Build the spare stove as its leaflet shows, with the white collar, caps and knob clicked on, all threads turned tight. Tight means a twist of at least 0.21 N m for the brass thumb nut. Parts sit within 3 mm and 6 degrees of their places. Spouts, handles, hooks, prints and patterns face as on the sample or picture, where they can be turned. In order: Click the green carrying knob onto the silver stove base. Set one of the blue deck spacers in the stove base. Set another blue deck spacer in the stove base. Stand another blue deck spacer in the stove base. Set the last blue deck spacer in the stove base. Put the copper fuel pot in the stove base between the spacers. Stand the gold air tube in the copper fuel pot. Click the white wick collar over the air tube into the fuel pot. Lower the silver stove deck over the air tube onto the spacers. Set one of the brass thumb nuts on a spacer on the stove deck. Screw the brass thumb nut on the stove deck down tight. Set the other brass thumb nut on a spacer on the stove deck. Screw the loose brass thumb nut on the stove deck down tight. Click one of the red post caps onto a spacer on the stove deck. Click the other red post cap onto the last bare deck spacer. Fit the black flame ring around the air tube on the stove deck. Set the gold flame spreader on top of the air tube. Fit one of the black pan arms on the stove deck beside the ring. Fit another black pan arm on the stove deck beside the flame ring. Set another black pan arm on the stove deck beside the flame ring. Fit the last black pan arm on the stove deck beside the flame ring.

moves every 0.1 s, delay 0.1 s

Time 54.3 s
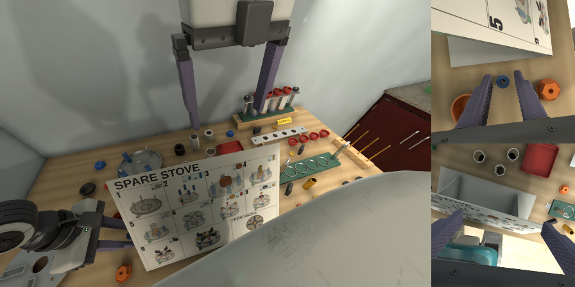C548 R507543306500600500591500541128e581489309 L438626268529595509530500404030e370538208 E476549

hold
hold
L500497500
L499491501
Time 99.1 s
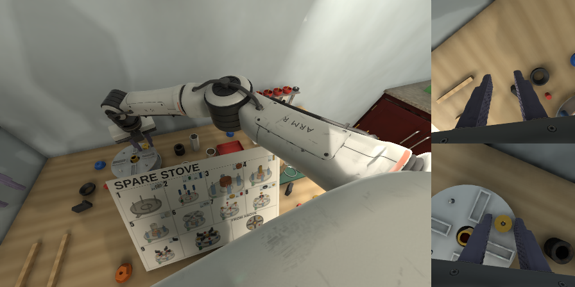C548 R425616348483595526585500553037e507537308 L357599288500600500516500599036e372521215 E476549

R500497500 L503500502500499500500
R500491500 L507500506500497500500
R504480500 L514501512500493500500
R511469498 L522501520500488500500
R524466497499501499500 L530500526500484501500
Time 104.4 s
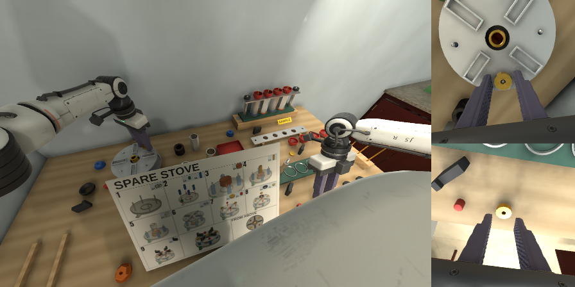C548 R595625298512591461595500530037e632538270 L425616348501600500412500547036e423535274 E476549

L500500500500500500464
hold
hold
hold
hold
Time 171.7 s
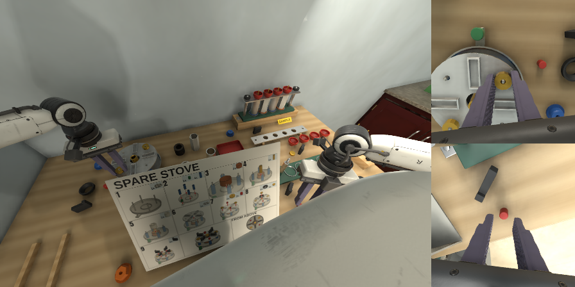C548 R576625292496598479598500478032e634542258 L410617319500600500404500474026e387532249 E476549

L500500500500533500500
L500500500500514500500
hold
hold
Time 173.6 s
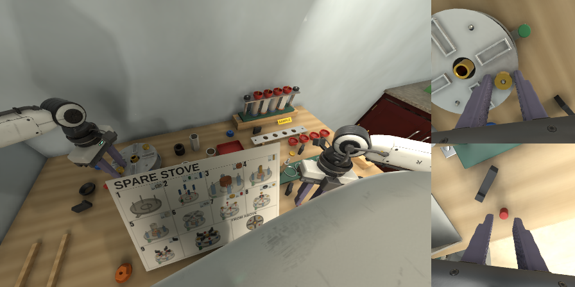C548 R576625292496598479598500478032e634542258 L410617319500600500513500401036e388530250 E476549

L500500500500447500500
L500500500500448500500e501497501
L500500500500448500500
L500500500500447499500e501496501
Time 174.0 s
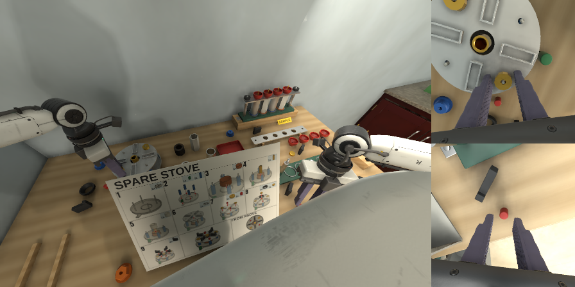C548 R576626292496598479598500478032e634542258 L410617319499600500580501440036e388529250 E476549

L500500500500447499500
L500499500500447500500
L501500500500451500464e501495500
L500500500500468500500
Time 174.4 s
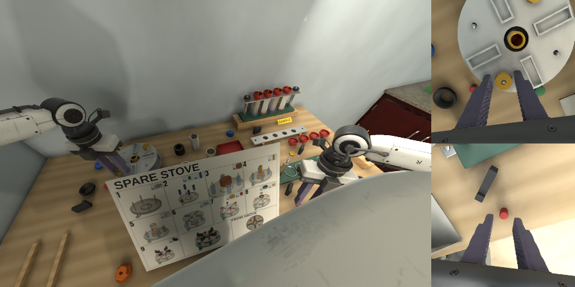C548 R576626292496598479598500478032e634542258 L410617319500600500599500517036e388527250 E476549

L500500500500486500500
hold
hold
hold
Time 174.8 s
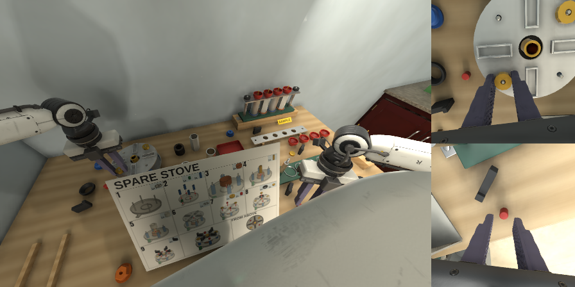C548 R576625292496598479598500478032e634542258 L410617319500600500593500537026e388527251 E476549

hold
L500500500500522500500
L500500500500545500500
L500500500500552500500e499503499
L500500500500553500500
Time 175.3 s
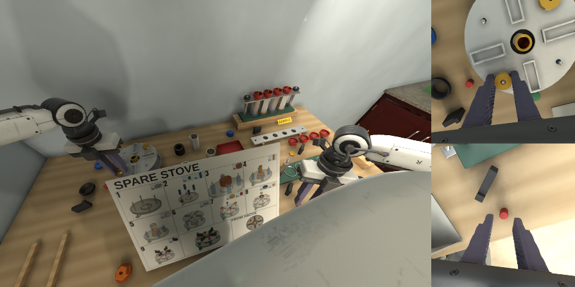C548 R576625292496598479598500478032e634542258 L410617319500600500600500494026e388528250 E476549

L500500500500553500500
L500500500500553501500e500501500
L500500500500553501500
L500500500500553501500
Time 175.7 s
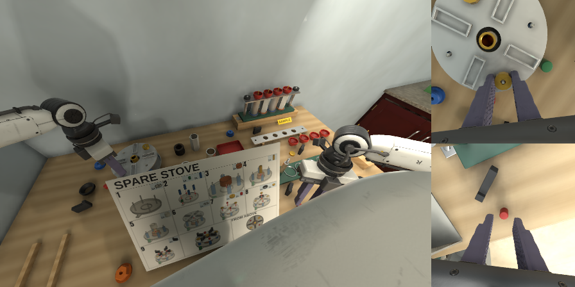C548 R576626292496598479598500478032e634542258 L410617319500600500565500424026e388530250 E476549

L500500500500553501500e500502500
L500500500500553501500
L500500500500553501500e500501500
L500500500500553500500
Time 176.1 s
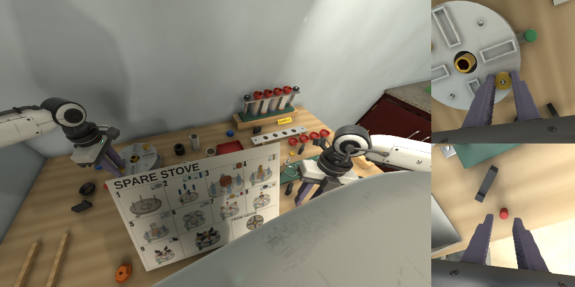C548 R576625292496598479598500478032e634542258 L410617319500600500489500401026e387531250 E476549

L500500500500553500500e500500500
L500500501500549500500
L500500501500531500500
L500500500500512500500
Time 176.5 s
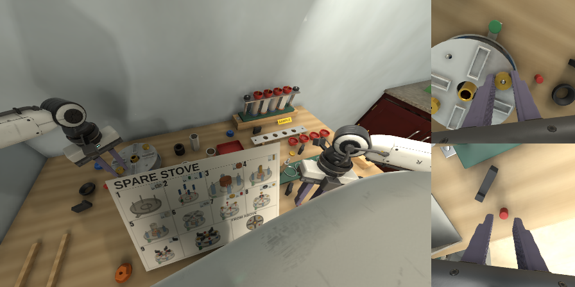C548 R576625292496598479598500478032e634542258 L410617319500600500426500432026e387531250 E476549

hold
hold
L500500500500502500511
hold
hold
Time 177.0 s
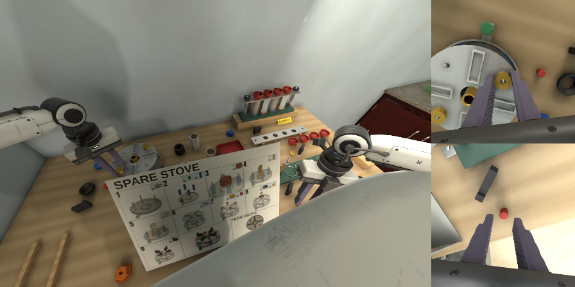C548 R576625292496598479598500478032e634542258 L410617319500600500424500435026e387531250 E476549

hold
hold
hold
L500500500500488500500
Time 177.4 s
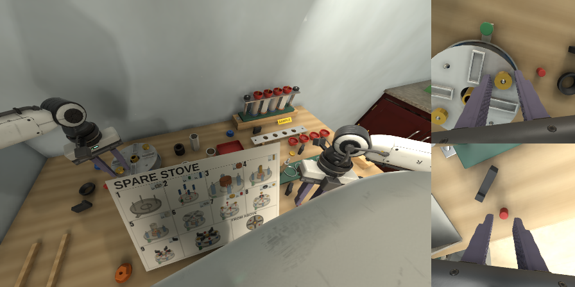C548 R576625292496598479598500478032e634542258 L410617319500600500423500436037e387531250 E476549

L500500500500466500500e500496499
L500501500500451500500
L500500500500447500500
L500497500500458500500
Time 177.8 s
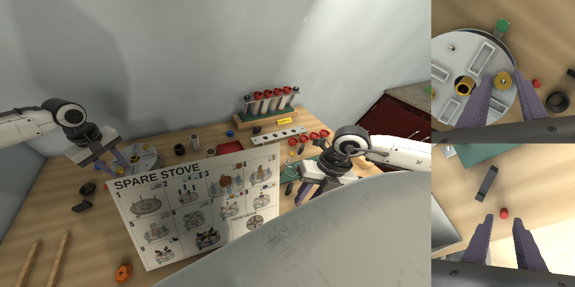C548 R576626292496598479598500478032e634542258 L410618319500600500467500406037e388531250 E476549

L500490500500480500500e500491499
L499480499500494500500
L496468498500496500500
L492466496500492499500
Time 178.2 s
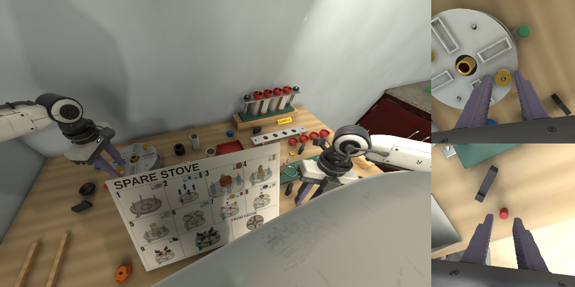C548 R576625292496598479598500478032e634542258 L410611319500600500496500400037e387526248 E476549

L487473493500487497500
L483485491500484497495
L482494492500483497500
L483499492500482497500
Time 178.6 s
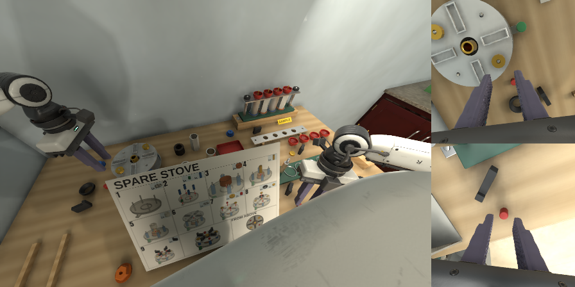C548 R576625292496598479598500478032e634542258 L404601316503600501517501401037e382523242 E476549

L482501492500482497500e491499484
L482506492501483497500
L483515492501483497500
L486527493501486498500
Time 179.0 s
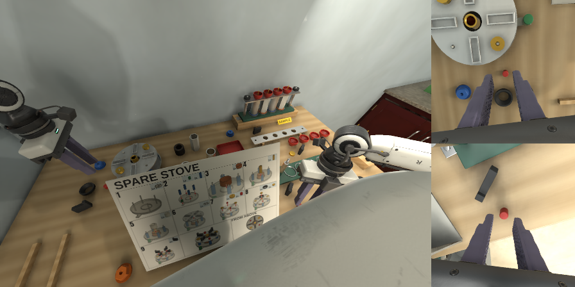C548 R576626292496598479598500478032e634542258 L396603312508600504543500410032e378525236 E476549

L490538496501491499500
L495541498
L498536500500499500500e502513504
L500527501e502507505
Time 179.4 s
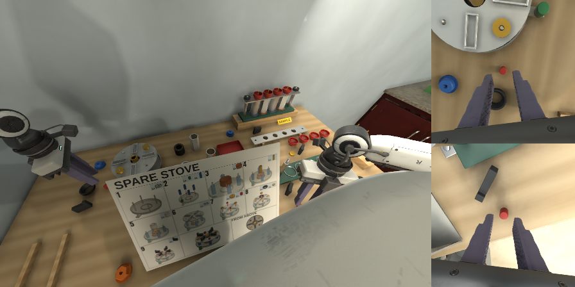C548 R576626292496598479598500478032e634542258 L392619310509599505553500415032e378532235 E476549

L500518500e502507503
L500509500
L500503500
hold
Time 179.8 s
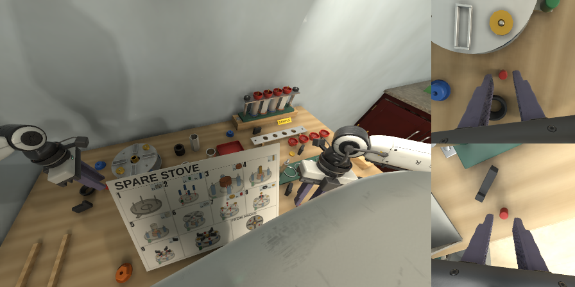C548 R576626292496598479598500478032e634542258 L392626310509599505553500415032e378535236 E476549

hold
L500504500
L500509501500499500500
L500513501
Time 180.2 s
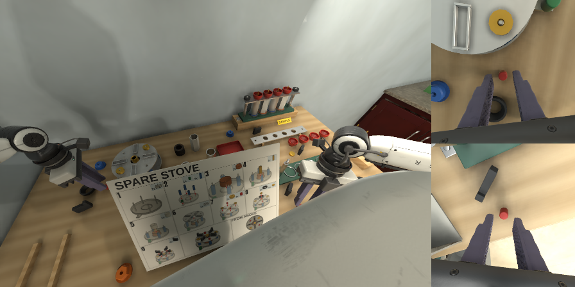C548 R576626292496598479598500478032e634542258 L392628311509599505554500416032e379536236 E476549

L500515501
L500513500
L500508500
L500504500
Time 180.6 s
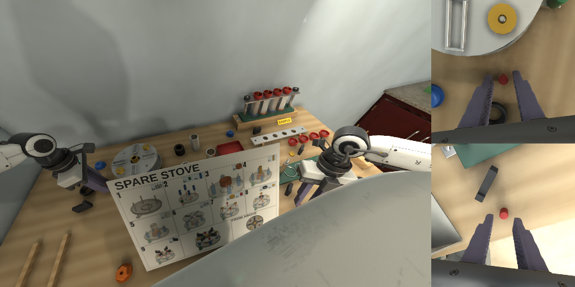C548 R576626292496598479598500478032e634542258 L392633311509599505554500416032e379539237 E476549

hold
hold
hold
L500500500501500500468
hold
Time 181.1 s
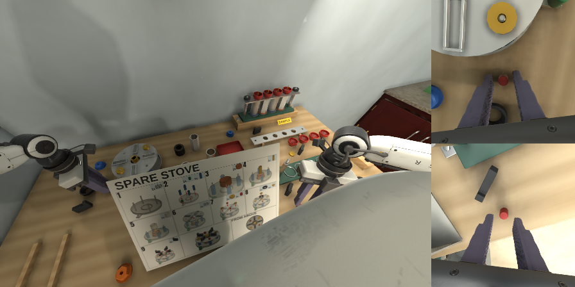C548 R576626292496598479598500478032e634542258 L392634311509599506554500416032e379539237 E476549

hold
hold
hold
hold
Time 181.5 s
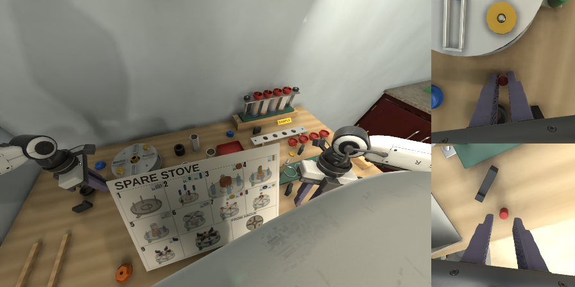C548 R576626292496598479598500478032e634542258 L392634311509599506554501416015e379539237 E476549

L500497500
L500492500
L500482500
L501470500e497484497
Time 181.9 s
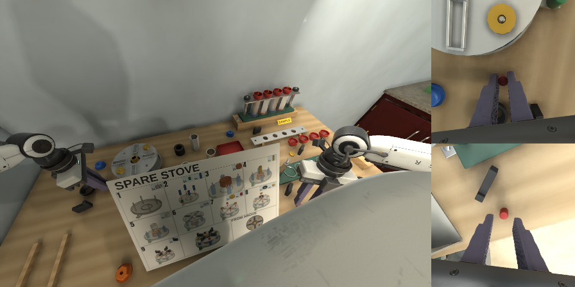C548 R576626292496598479598500478032e634542258 L392630311508599507554501416015e378537236 E476549

L501460500e498478497
L500454501499499500500
L503453507499496499500
L507457517499492499500
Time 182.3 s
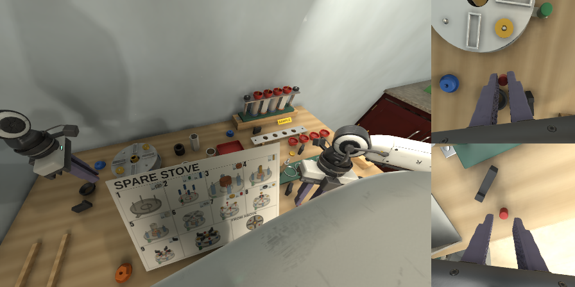C548 R576626292496598479598500478032e634542258 L393610312509599507557500418015e378528235 E476549

L510468526499488500500
L512482532500485501500
L513493535500483500500
L513499535500483500500
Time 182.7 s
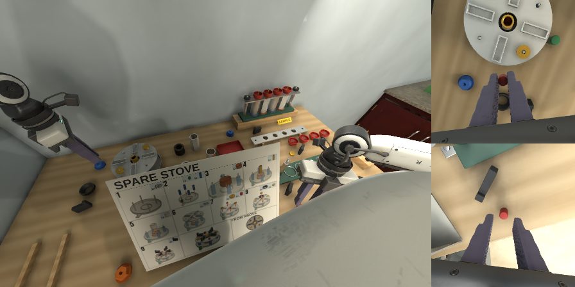C548 R576626292496598479598500478032e634542258 L398600325508599507573499432015e385525246 E476549

L512505534501484501500e524503529
L512513532501485501500e526505528
L509519526501487500500
L505524517501492500500
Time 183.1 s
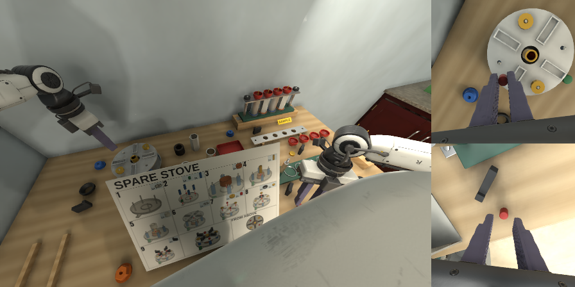C548 R576626292496598479598500478032e634542258 L403605339505600508587500450015e396528259 E476549

L503523508501496500500
L501516503
L500508501
hold
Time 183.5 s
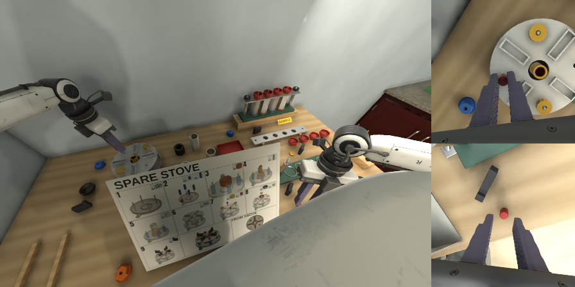C548 R576625292496598479598500478032e634542258 L404612341505599509589500453015e399532261 E476549

hold
hold
L500503500
R500501500 L499506500499500501500
R500504500 L499508500
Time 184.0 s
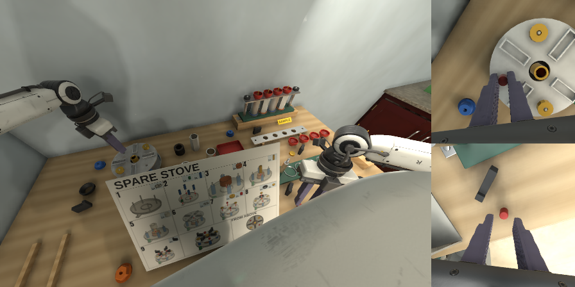C548 R576626292496598479598500478032e634542258 L404614341505599509588500453015e399533261 E476549

R501508500501500500500e500494503 L500509500
R501512500e500488508 L500511500
R500515500e499490511 L500516500
R499513501e500494508 L500520500
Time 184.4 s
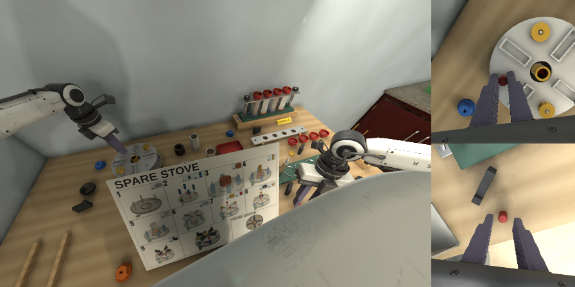C548 R576631292496598480598500478032e633539262 L403615342504599509589501454015e400534263 E476549

R498508502e500496506 L500524500
R499503502e500497503 L499516500
hold
L499516500499500500500
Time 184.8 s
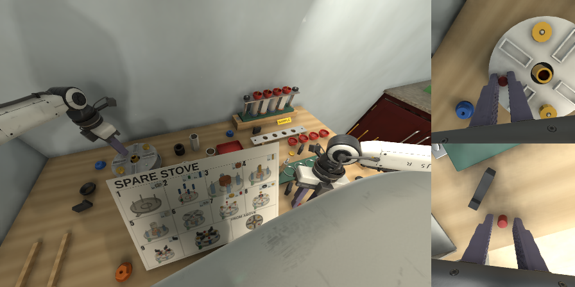C548 R576633292495598481598500478032e633537264 L403617342504599509589501454015e400535263 E476549

hold
hold
hold
R498500502
R498500503
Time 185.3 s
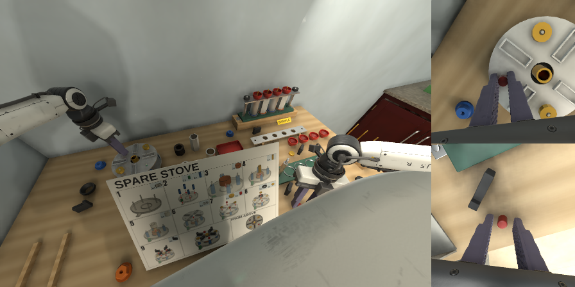C548 R576633292495598481598500478032e633537264 L403617342505599509589500454015e400536263 E476549

hold
hold
hold
L499509500
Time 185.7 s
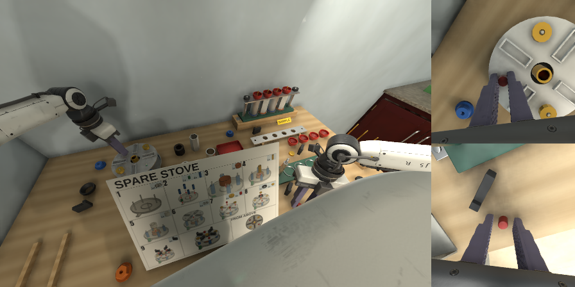C548 R576633293495598481598500478032e633537264 L403617342505599509589500454015e400536263 E476549

L499503500
R499500501 L499500500
L499498500
hold
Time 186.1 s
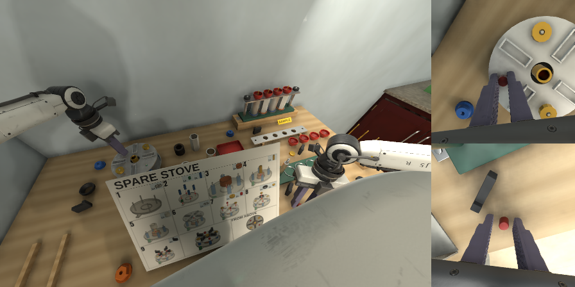C549 R576633292496598480598500478032e634537263 L404617341505599509589500454015e400535261 E476549

hold
R500500500500500501468 L499497500500500500510
hold
R500501500500500500500
hold
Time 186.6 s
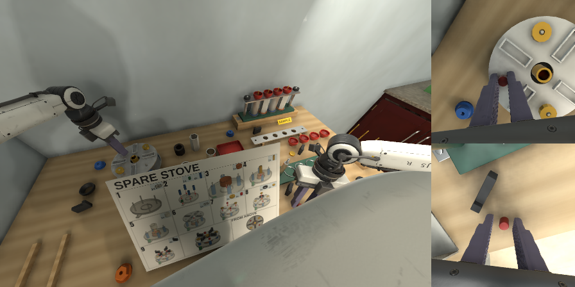C549 R576633292495598480598501478020e634537263 L403617341505599509589500454024e399535261 E476549

hold
hold
R500497500 L501498500
R500491500 L501491500
R501479501 L498480496
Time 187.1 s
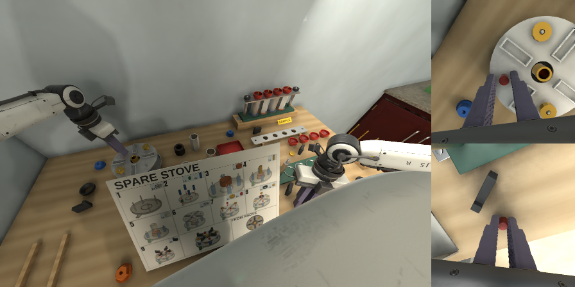C549 R576632292495598480598501478014e634537262 L403615341505599509589500454025e399534261 E476549

R503466504 L491469489499500501500e489478490
R503456506 L482468479498500501540
R503451508 L473477467497500501540
R498449511499501500500e499505505 L466488460497500501540
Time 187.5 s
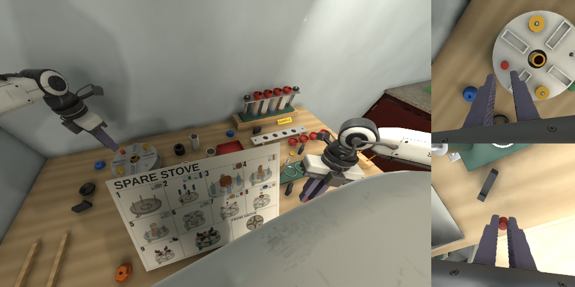C548 R577616294495598481598501478014e634538256 L398603334503600507589500454025e391525253 E476549

R490451517499503500500e497503522 L464496458497500501540
R481459524499505499500e495495539 L465505458496500501540
R471469529499506499500e489489552 L468516462496500502500
R463478533500507500500 L474527470497500501500
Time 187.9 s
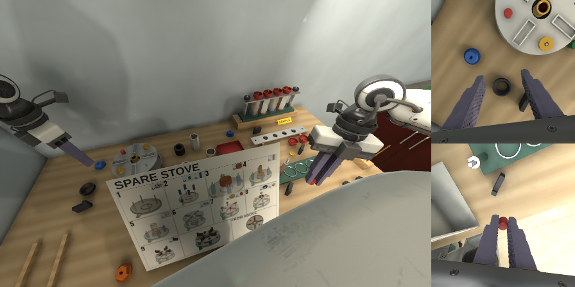C548 R571596303494598480596500473014e631537272 L382603316501600503589500454065e380524239 E476549

R459485535500508500500 L483537479498500501500
R458489535500509501500 L490541488
R458490534501509501500 L497539496499500500500e501516503
R458490533501509501500 L499530499e502512507
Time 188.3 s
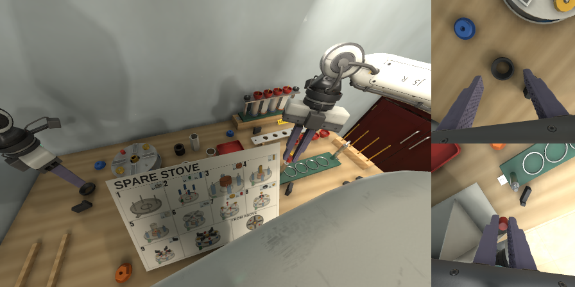C548 R553589318492598480592500461014e621529294 L375619308500600500589500454066e378531236 E476549

R456491532501509500500 L500520500e502507505
R454493528501508500500 L501511500
R452494525501507501500e462486531 L500503501
R450496521501507501500e460487528
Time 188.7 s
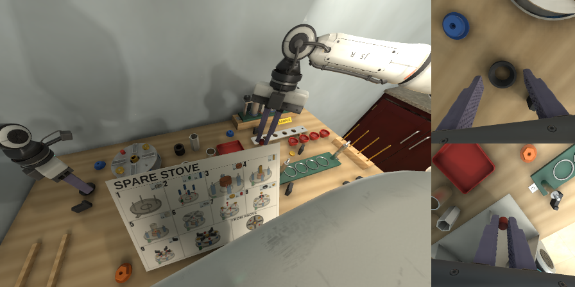C549 R533585331490598482586499450014e604524310 L376626308500600500589500454066e379534237 E476549

R448498517501507501500
R447501513501506501500
R447503509501505500500
R446505505501504500500
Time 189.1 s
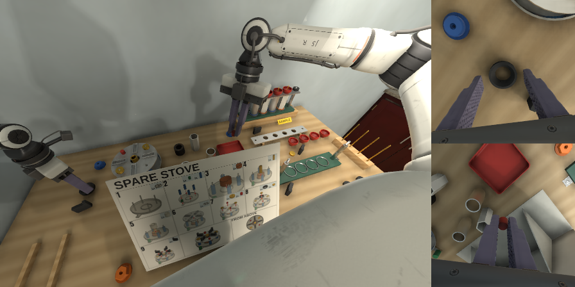C548 R510585338488598483581500441014e584521321 L376626308500600500589500454066e379533237 E476549

R446506501501504501500
R447508497500504501500
R448509494500503501500e456499506
R447510492501502501500
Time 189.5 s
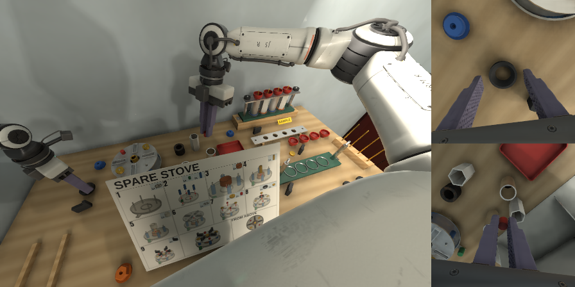C548 R486588338488598484577499437014e563521326 L376626308500600500589500454066e379533237 E476549

R448511491501502501500
R448512489
R448511489500502501500
R449511489
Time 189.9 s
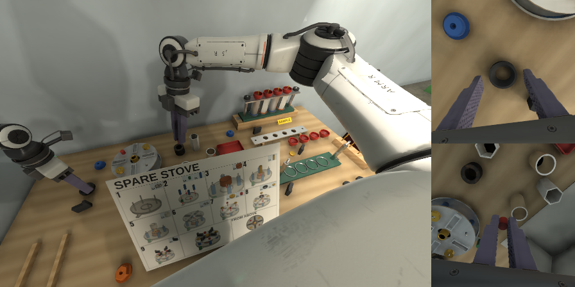C548 R462593333487598484576499435014e541524325 L376626308500600500589500454066e379533237 E476549

R449512489501501500500
R452516490501502500500
R457522491
R467527494501501501500
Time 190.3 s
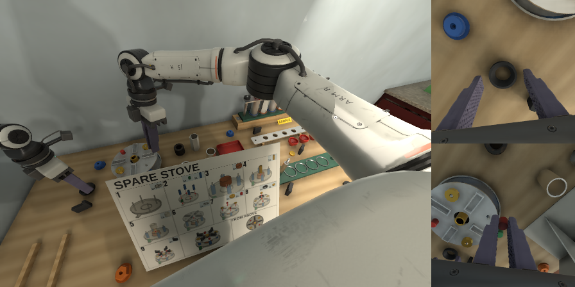C548 R441599328487598484574499433014e519529317 L376626308500600500589500454066e379533237 E476549

R479529496
R489526499
R496518501
R499510501
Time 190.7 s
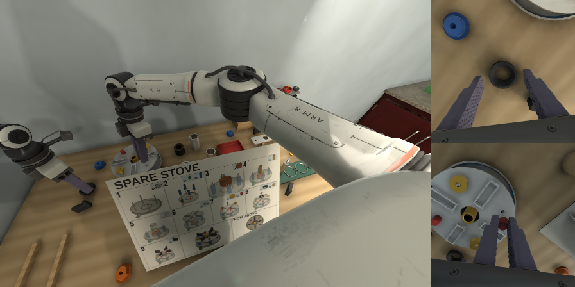C548 R432610326486598485574500432014e512536312 L376626308500600500589500454066e379533237 E476549

R500504500
hold
hold
hold
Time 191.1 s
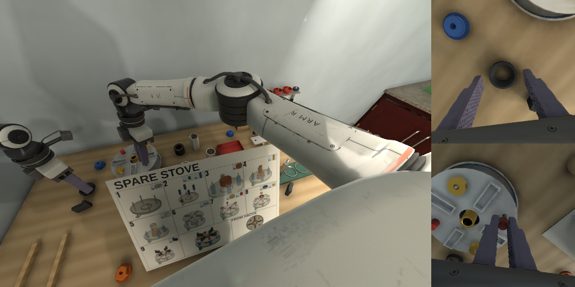C548 R432612326486598485574500432014e512536312 L376626308500600500589500454066e379533237 E476549

hold
hold
R501500499
hold
R501500500
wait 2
